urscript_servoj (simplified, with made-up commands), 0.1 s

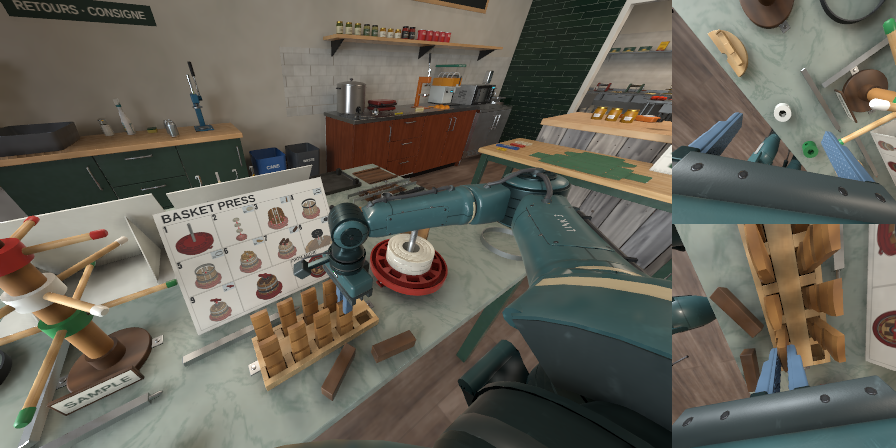R joints 89 59 -98 126 85 -83 -23, 358 -217 108, 0 0 -100, 100 0 0, 11. L joints 132 86 -113 117 -78 105 -105, 339 399 254, 0 0 -100, 68 -74 0, 110. Torso joints 403. Base. Camera 105 -45 529, 71 -42 -57, -51 -86 0
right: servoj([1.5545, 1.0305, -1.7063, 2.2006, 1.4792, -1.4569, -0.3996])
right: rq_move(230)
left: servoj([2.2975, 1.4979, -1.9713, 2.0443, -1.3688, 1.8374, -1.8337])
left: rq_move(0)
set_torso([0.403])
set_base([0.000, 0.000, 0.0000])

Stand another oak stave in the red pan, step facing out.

right: servoj([1.5715, 1.0338, -1.6921, 2.2058, 1.5031, -1.4744, -0.3991])
right: rq_move(255)
